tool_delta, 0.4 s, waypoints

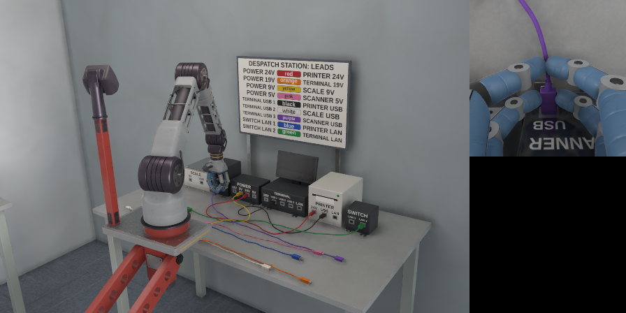R -110 811 1995, -1 100 -2, -79 0 61, 0, tips 18 -8 144, 18 6 143, -18 15 146, -18 -14 146. Base. Camera 1661, -1 31 95, 100 4 0

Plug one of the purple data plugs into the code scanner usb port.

R499500500500499500522t500489503i500513504m500505500r500494500 B500500500
